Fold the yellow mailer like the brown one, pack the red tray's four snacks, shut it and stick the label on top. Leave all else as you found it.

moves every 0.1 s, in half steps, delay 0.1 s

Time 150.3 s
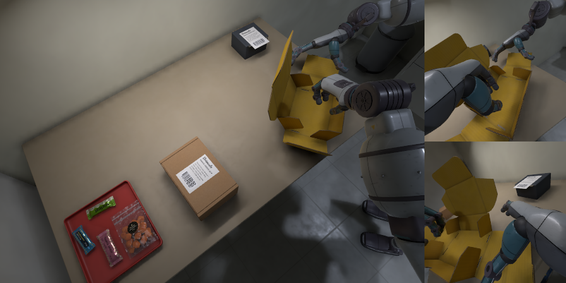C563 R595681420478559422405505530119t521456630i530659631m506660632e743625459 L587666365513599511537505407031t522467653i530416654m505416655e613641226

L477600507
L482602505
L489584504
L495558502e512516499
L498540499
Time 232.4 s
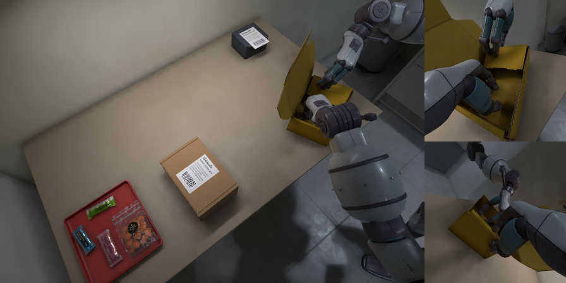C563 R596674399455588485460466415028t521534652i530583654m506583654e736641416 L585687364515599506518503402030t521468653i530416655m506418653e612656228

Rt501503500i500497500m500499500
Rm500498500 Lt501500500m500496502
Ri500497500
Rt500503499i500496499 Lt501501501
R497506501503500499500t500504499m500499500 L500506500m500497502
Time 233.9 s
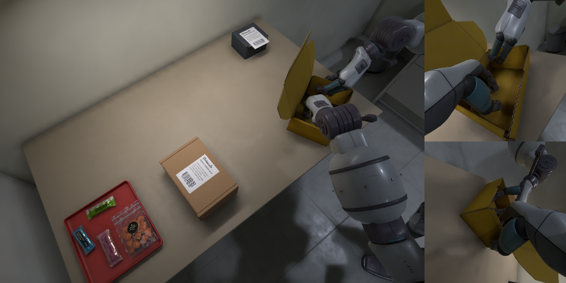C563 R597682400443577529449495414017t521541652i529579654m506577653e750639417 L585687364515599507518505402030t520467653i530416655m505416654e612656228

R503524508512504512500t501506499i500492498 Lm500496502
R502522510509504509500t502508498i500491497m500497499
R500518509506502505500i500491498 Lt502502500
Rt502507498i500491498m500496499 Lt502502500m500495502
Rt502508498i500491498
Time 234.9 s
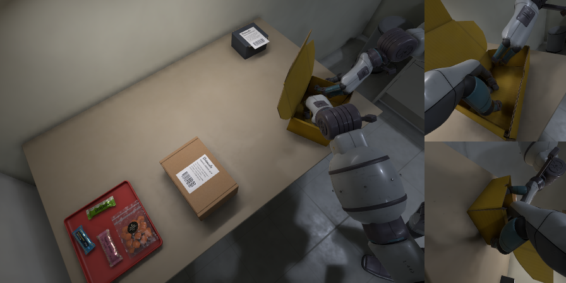C563 R598684400438570536448498415008t521545651i529573654m506574653e754641416 L584687364515599507518505402030t521467653i530416655m506416654e612656228

Rt503514496i500488496
Rt503515496i500487496m500494498 L501502503498502499500t503503501
Rt503515495 L502466505498504499500
Rt504516494i500487495m500493497 L508428512499512502500t500501500
Rt504518494i500485495m500492497 L512404521499524506500t498499500m500502499
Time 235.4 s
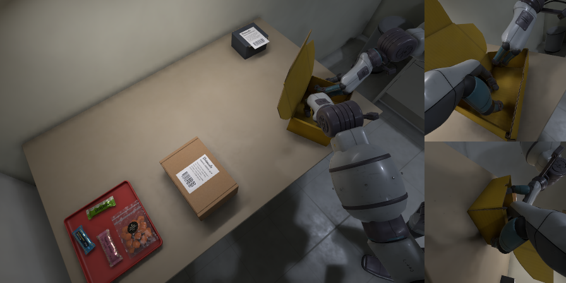C563 R597684401438570536448498415006t521546651i530572654m506573654e754641416 L585680365514599506514504401035t524470654i530416655m505412657e610653230

L519410526496530509500t498498500m501504498
Rt504519493i499485494m500491496 L518420528496530509500
Rt505520492i499485494 L514436522498526505500
Rt505521492i499484494 L509460513498516504500
L504480506499508502500m500501500
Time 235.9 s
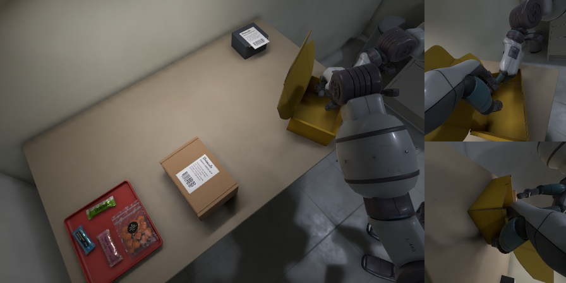C563 R597684401438570536448498415004t520547651i529571653m505572653e754640416 L589661370508600502491503400032t522468654i530416655m506415655e603643239

L501494503
hold
L499504502
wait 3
L499504502
hold
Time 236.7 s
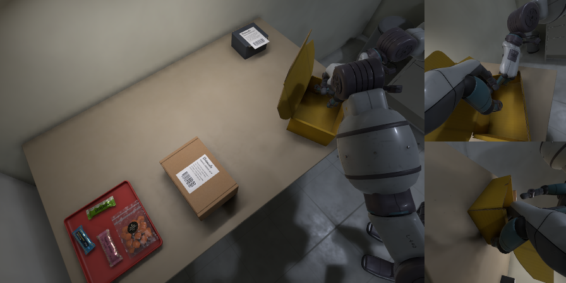C563 R597684401438570536448498415004t520547651i529571654m505572653e754640416 L589660370507600502490502401031t522468654i530416655m506416655e603642239

hold
hold
Lt503498500i500496500m500499500
Lt532484497i501473500m499485504
Lt557461483i504438490m499452504
Lt559439463i506427476m500417486
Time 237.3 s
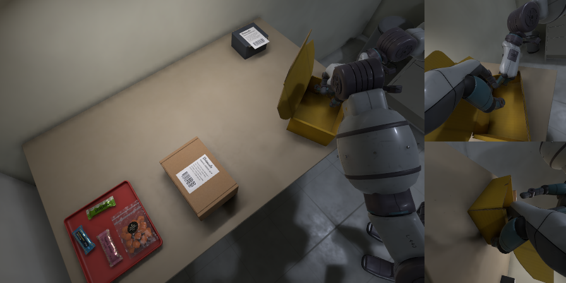C563 R598684401438570536448498415004t520547651i529571654m505572653e754640416 L589660371507600502490502401041t554453651i531387655m505397660e603642240

Lt529429448i506440468m501421474
Lt495438451i504467476
L497502501t484465472i502486487m501483488
Lt492490492i500504503m500492492
Lt501508509i497550524m500521513
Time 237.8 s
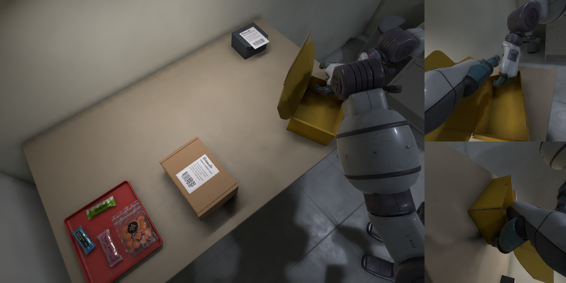C563 R598684401438570536448498415004t520547651i529571654m505572653e754640416 L589660371507600502490502400031t577374592i537327624m506318633e603642240

Lt500521521i494604507m500588519
Lt485532527i493609456m501628477
Rt507520493m501491496 Lt469533524i496567435m501601433
L499502502t472525513i498518451m501544435
Lt485514505
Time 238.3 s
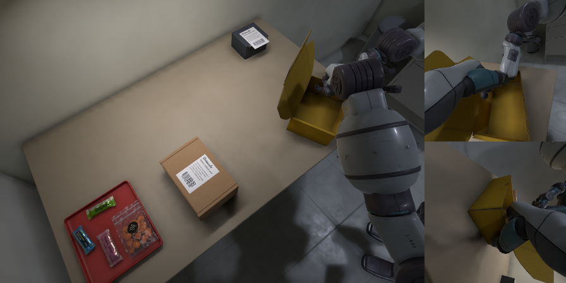C563 R597684401438570536448498415004t520547651i529571654m506572653e754640416 L589660370507600502490502401000t552413625i530448585m507451592e603642240

Lt496505501i500500495m500501492
Lt499502502m500499494
Rt506517495i500487495m501492497 L498504519504506506500t499502501
Rt506514496i500489496m500493497 L498508558510518522500
Rt506512496i501490496m500494497 L500514592515528535500t499500499
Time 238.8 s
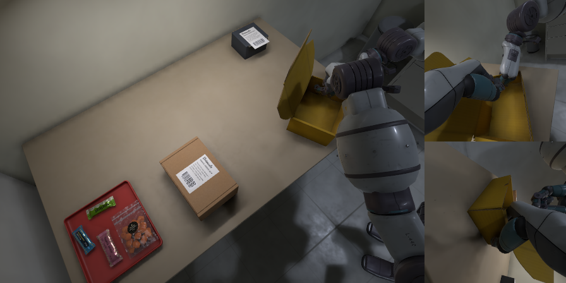C563 R597684401438570536448498415004t521547651i529571654m506572654e754640416 L589661373504600503487504401000t549420627i530448580m507450581e603642240

Rt506511496i501491496 L499514607518532541500t498499499e508484565
Rt506510497i500491497 L498518605519532540500t497499499
Rt505509497i499492497m501495497 L495518597517530539500
Rt505509498m501495498 L496530575515524531500
L498542543510512518500
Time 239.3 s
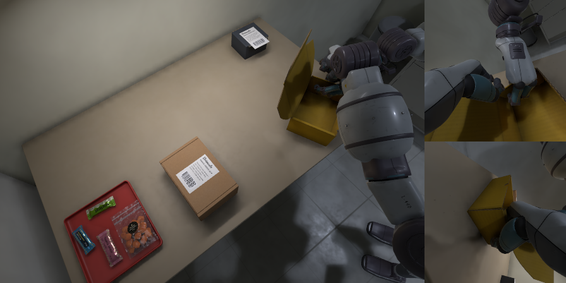C563 R597684401438570536448498415005t521546651i529571653m506572653e754641416 L588665399474594520458508409000t549421626i530448580m507450581e606639257

Rt505509498 L499550513
Ri500493498 L498542499t498500500i500499500
L496528498
Rm500496498 L496522498
Rt504509497 L497530497
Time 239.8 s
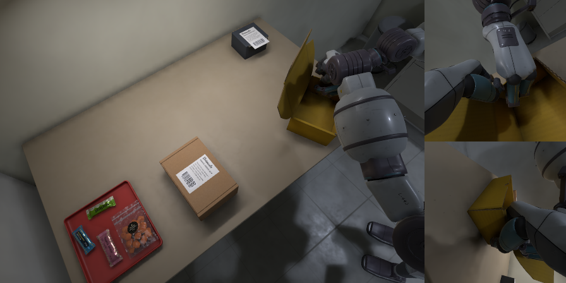C563 R597684401438570536448498415005t522545652i529570654m506572653e754641416 L587673402471593524455509411000t548420625i530447580m507450581e609642259

Rt504510497i500493497m500495498 L495536496t498501502
L494544495t498502503
L494550495t498503504
L495552496498500504500i500500501
Lt498504505i500500501
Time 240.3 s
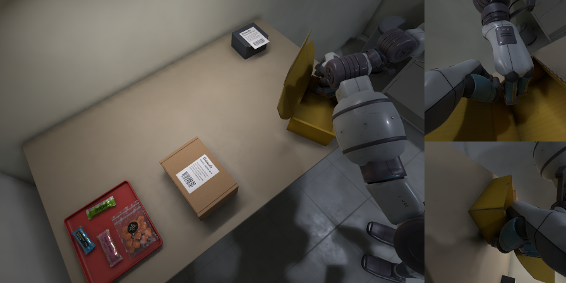C563 R598685401438570536448498415005t521546652i529571653m506572654e753641416 L587674401473593525455511411000t547418622i530446579m507450581e609643258

Lt499505506i500499500
Lt499505507
Lt499505508i500500499
Lt499506509i500500499
Lt498507509i499499498
L496538500t498508510
L498518504t498509511i499499498
L498496504t499510512i500500498
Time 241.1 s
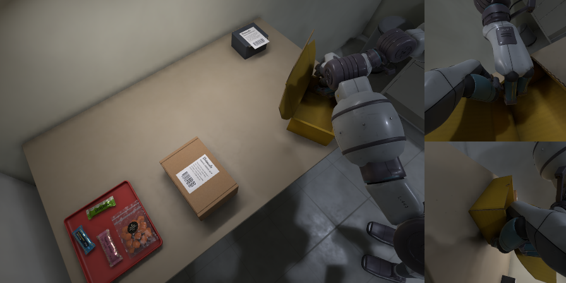C563 R598685401438570536448498415005t521546652i529571653m506572654e753641416 L587674401474593525455511411000t546418624i529443578m507450581e609643258

L495472496t499509511i500499498
L490450484i500502500
L489434471t500501500i500503501e472472474
L493440468t501497495i500503502
L496462476t502496494
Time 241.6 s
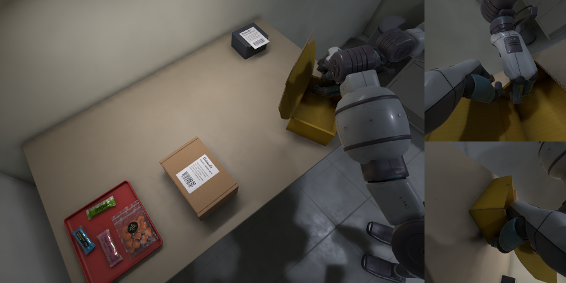C563 R597685401438570536448498415005t521546652i529571653m506572654e754641416 L586665399471593524455509411000t545427635i529445577m507450581e606639255

L498484490t501496495i500501501
hold
Lt500497498
L500502500t500497498
hold
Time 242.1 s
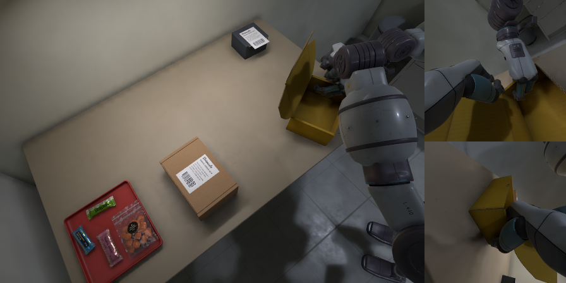C563 R597685401438570536448498415005t522546652i529571653m506572654e754641416 L585659395471592524455509411000t547422629i529446578m507450580e604637253

hold
Li500501500
Lt499503504i500507512m500501503
Lt498526520i501504544m500501524
Lt489557528i502472571m499472561
Lt479574518i502428565m499434568
Rt505509497i500493498m500494497 Lt482556505m498423545
